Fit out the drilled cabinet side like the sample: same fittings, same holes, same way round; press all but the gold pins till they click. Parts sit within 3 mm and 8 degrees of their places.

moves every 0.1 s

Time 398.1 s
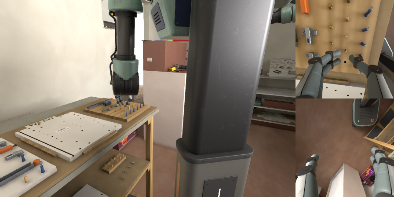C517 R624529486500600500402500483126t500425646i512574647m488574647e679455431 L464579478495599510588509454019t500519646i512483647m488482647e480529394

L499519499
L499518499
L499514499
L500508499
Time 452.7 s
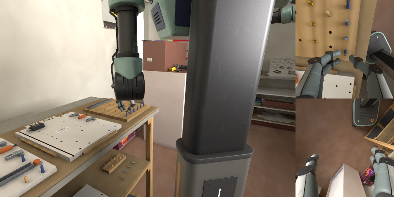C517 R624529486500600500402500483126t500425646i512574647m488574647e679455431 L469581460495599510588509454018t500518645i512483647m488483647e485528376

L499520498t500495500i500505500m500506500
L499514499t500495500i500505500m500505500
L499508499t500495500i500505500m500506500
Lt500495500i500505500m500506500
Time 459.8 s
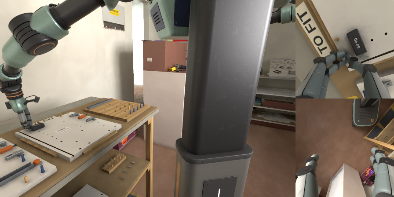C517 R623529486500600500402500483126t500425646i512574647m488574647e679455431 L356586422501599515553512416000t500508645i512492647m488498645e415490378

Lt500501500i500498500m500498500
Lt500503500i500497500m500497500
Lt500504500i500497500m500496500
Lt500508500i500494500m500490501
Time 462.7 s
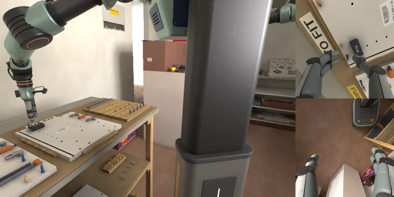C517 R623529486500600500402500483126t500425646i512574647m488574647e678455431 L362577429500600500555501417031t500527647i512479647m488479647e412484377

L555497517502493500500
L556499519502493500500
L555500520502492500500
L554500520502492499500t500499500
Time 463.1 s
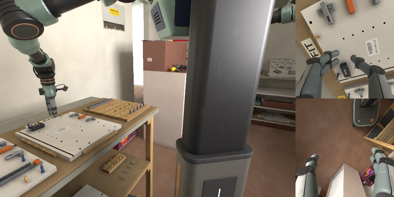C517 R624529486500600500402500483126t500425646i512574647m488574647e679455431 L382576436499600502562503422027t500523646i512479647m488479647e411479371

L555499519502492499500
L554499519502492500500
L556499519502492500500
L556499519502492500500
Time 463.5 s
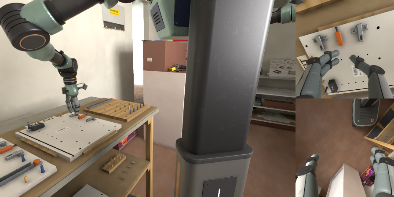C517 R624529486500600500402500483126t500425646i512574647m488574647e679455431 L408576445498600505572505431026t500522646i512479647m488479647e417488369

L554499519502492500500
L555500520502492500500
L555500520502492500500
L555499519502492500500
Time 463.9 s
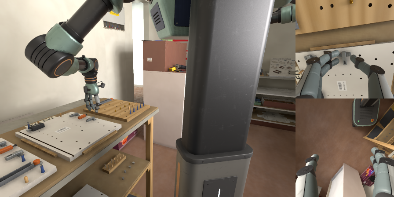C517 R624529486500600500402500483126t500425646i512574647m488574647e679455431 L430577453497600508579507439026t500522646i512479647m488479647e433508370

L555499519501492500500
L555499519501493500500
L555500519502493500500
L554500518502493500500
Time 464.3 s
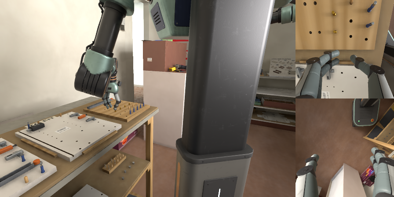C517 R624529486500600500402500483126t500425646i512574647m488574647e679455431 L453576462496599509585508449026t500522646i512479647m488479647e461525377

L549500517501494500500
L542500515501496500500
L531501511
L520503506
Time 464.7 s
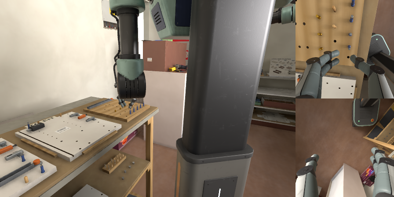C517 R624529486500600500402500483126t500425646i512574647m488574647e679455431 L471577468496599510589509454026t500522646i512479647m488479647e488529384

L510503503
hold
L500500499500500500500
hold
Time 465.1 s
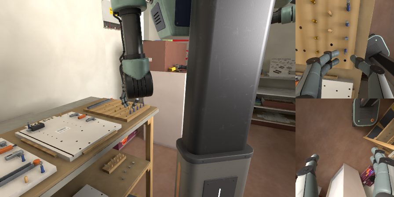C517 R624529486500600500402500483126t500425646i512574647m488574647e679455431 L474577469495599510588509454026t500522646i512479647m488479647e492529386

hold
L499509499t500495500i500506500m500505500
L498518499
L498522498t500495500i500506499m500505500
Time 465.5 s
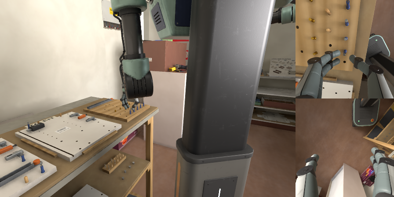C517 R624529486500600500402500483126t500425646i512574647m488574647e679455431 L474581469495599510588509454020t500519646i512482647m488482647e492529385

L498518498t500495500i500506499m500505500
L499510499t500495500i500506500m500505500
L500505499t500495500i500505500m500505500
Lt500495500i500505500m500505500
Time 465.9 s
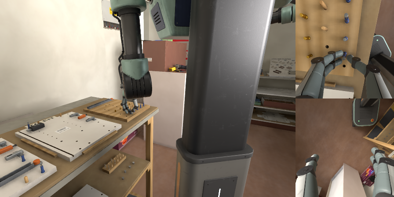C517 R624529486500600500402500483126t500425646i512574647m488574647e679455431 L474586469496599510588509454008t500513646i512489647m488487647e491529385

Lt500495500i500505500m500505500
Lt500495500i500505500m500505500
Lt500499500i500501500m500505500
Lt500498499i500503499m500501500
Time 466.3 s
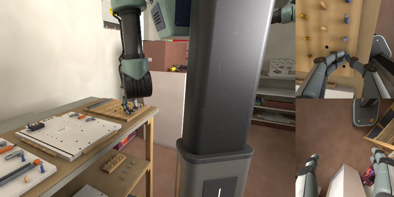C517 R624529486500600500402500483126t500425646i512574647m488574647e679455431 L474587469495599510588509454000t500509646i512491648m488493647e491529385

Lt500495497i500505497m500502498
Lt500492496i500508496m500504497
Lt500492496
L498500499i500508497
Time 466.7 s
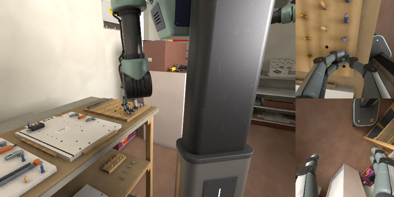C517 R624529486500600500402500483126t500425646i512574647m488574647e679455431 L474587469495599510588509454000t500508645i512492647m488496644e491529385

hold
L498500499
hold
hold
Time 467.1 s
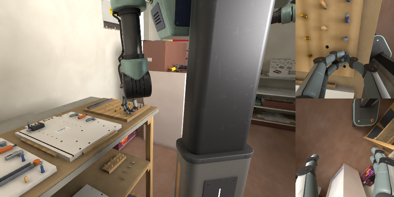C517 R624529486500600500402500483126t500425646i512574647m488574647e679455431 L473587469495599510588509454000t500508644i512492647m488496644e491529385

hold
L499496498
L499491498
L499487499
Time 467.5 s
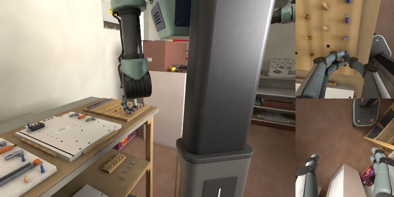C517 R624529486500600500402500483126t500425646i512574647m488574647e679455431 L473585469495599510588509454000t500508644i512492647m488496644e491529385

L497485499
L488485499
L476486499
L461492499
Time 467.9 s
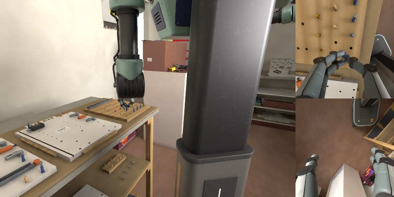C517 R624529486500600500402500483126t500425646i512574647m488574647e679455431 L467579469495599510588509454000t500507644i512491647m488496644e485529385

L450497498500500500500
L444499498
L445499498501500501500t500494498i500509496
L445499498
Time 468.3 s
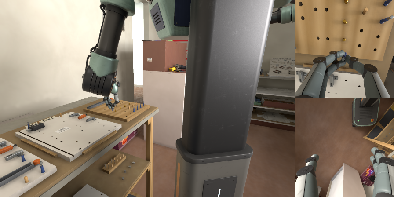C517 R623529486500600500402500483126t500425646i512574647m488574647e679455431 L447579469495599511588510454000t500507644i512491647m488496644e460526384

L446500498
L447499498
L446499498
L446499499501500501500
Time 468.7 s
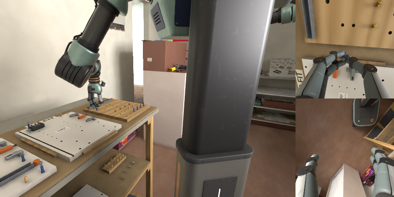C517 R624529486500600500402500483126t500425646i512574647m488574647e679455431 L422579469494599511588510454000t500507645i512492647m488496644e440516384

L446500499
L447499498
L446499498
L447499498501500501500
